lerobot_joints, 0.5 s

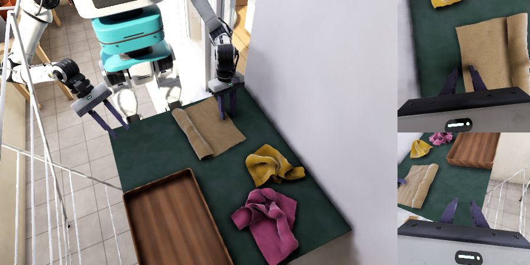R joints 15 46 -29 129 39 -71 42, 466 -165 83, 56 33 -76, 21 -94 -26, 40. L joints 26 24 -20 102 28 -104 29, 505 250 17, 23 -1 -97, 9 -100 3, 36. Torso joints 376. Base. Camera 1050 -75 784, -54 19 -82, 38 92 -3
{"right_j1.pos": 14.9, "right_j2.pos": 46.5, "right_j3.pos": -29.0, "right_j4.pos": 129.2, "right_j5.pos": 38.8, "right_j6.pos": -70.9, "right_j7.pos": 42.3, "right_grip.pos": 31, "left_j1.pos": 25.5, "left_j2.pos": 23.9, "left_j3.pos": -19.6, "left_j4.pos": 101.5, "left_j5.pos": 27.7, "left_j6.pos": -103.7, "left_j7.pos": 28.8, "left_grip.pos": 28, "t1.pos": 376.5, "forward.pos": 0.0, "left.pos": 0.0, "turn_left.pos": 0.0}

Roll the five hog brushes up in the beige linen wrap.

{"right_j1.pos": 14.9, "right_j2.pos": 46.4, "right_j3.pos": -29.0, "right_j4.pos": 129.2, "right_j5.pos": 38.8, "right_j6.pos": -70.9, "right_j7.pos": 42.3, "right_grip.pos": 31, "left_j1.pos": 25.6, "left_j2.pos": 23.6, "left_j3.pos": -19.9, "left_j4.pos": 100.7, "left_j5.pos": 27.6, "left_j6.pos": -103.4, "left_j7.pos": 28.7, "left_grip.pos": 25, "t1.pos": 376.4, "forward.pos": -0.1, "left.pos": 0.0, "turn_left.pos": 0.0}
